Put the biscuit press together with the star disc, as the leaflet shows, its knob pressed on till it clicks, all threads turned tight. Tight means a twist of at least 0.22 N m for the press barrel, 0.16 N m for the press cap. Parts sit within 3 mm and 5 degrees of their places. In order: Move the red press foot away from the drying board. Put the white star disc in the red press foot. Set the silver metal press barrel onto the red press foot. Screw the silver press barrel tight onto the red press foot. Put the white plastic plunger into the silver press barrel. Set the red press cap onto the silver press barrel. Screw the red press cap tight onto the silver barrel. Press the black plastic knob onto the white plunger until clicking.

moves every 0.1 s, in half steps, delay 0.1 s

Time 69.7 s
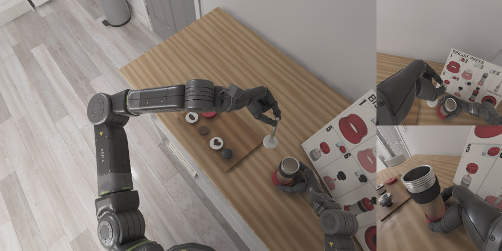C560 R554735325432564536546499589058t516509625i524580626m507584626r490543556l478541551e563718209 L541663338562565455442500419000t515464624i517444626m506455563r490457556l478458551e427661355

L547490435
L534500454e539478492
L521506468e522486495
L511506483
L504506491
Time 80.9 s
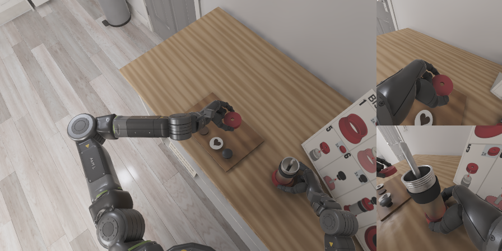C560 R553735325432564536546499589058t516509624i524580626m507585625r490543556l478541551e563718209 L515711367570571494491500400036t515488625i515418625m506456564r490459557l478459552e401682353

L570450416500486500500e610438530
L567452415500486500500r500499499e621438520
L569450414500486500500e627430507
L570450416500486500500
L570450416501486502500
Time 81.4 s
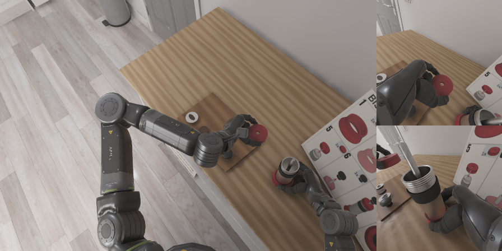C560 R553735325432564536546499589058t516509624i524580626m507584625r490543556l478541551e563718209 L531700348571571502503500400036t515488625i515418625m506455562r490458556l478458551e425668357

L570450416500486500500
L567454415500486500500e624442456
L563460420500488500500e613450449
L549476436500490500500e588468456
L532498459500494500500e557488471
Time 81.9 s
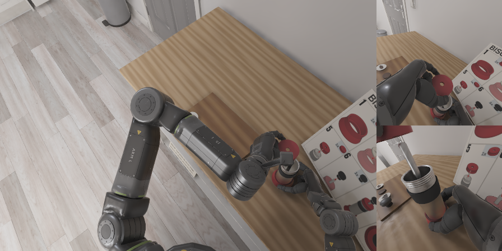C560 R554735325432564536546499589058t516510624i524580626m507585625r490543556l478541551e563718209 L550688327569571511516500401036t515488625i515418625m506455562r490458556l478459551e462651347

L514506481
L503502494
hold
hold
hold
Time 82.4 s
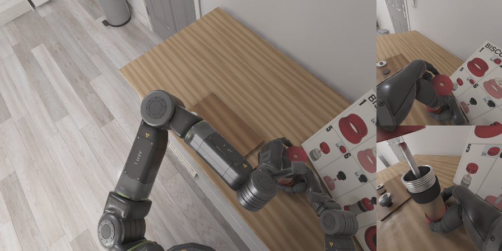C560 R554735325432564536546499589058t516509624i524580626m507585625r490543556l478541551e563718209 L552689325569571512517500401036t515488625i515418625m506455562r490458556l478459551e465651345

hold
L497498499
Lt503478496r500499499
hold
Rt500521497 L499498498
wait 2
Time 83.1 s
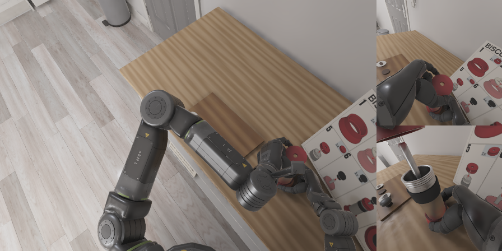C560 R553735325432564536546499589058t516509624i524580626m507585625r490543556l478541551e563718209 L551689325569571512517500401036t516487624i515417625m506455562r490457556l478459551e465651345

L497506495502498499500
L496512493
L496518493502500499500t500479497
L498518496
L499522498
